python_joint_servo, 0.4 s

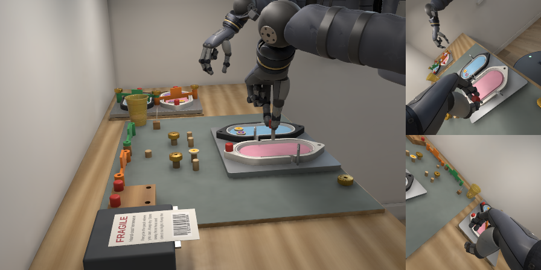R joints 87 81 -86 110 79 -56 18, 519 -371 145, 0 0 -100, 97 26 0, 34, tips 15 22 124, 24 71 126, 6 71 125, -10 40 66, -22 39 60. L joints 75 52 -73 104 109 -71 -48, 474 148 126, 0 0 -100, 8 100 0, 8, tips 15 -35 124, 24 -58 126, 6 -58 125, -10 -43 56, -22 -41 51. Torso joints 635. Base. Camera 682 869 360, -8 -94 -33, -99 10 -3
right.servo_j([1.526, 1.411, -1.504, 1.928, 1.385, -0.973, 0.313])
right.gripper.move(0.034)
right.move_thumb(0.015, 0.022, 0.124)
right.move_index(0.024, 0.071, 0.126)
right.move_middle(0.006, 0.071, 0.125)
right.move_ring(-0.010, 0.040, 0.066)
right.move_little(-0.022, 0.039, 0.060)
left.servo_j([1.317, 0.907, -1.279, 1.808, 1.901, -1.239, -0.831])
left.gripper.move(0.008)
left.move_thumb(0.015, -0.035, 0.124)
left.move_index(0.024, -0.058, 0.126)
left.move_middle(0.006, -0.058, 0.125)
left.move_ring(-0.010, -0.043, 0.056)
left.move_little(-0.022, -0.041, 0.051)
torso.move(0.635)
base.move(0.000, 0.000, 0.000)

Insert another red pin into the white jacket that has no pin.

right.servo_j([1.526, 1.411, -1.504, 1.928, 1.385, -0.972, 0.312])
right.move_ring(-0.010, 0.040, 0.065)
right.move_little(-0.021, 0.039, 0.059)
left.servo_j([1.288, 0.856, -1.272, 2.040, 1.915, -1.283, -0.846])
left.gripper.move(0.000)
left.move_thumb(0.018, -0.055, 0.116)
left.move_index(0.022, -0.046, 0.122)
left.move_middle(0.005, -0.049, 0.120)
left.move_ring(-0.010, -0.044, 0.056)
left.move_little(-0.021, -0.042, 0.052)
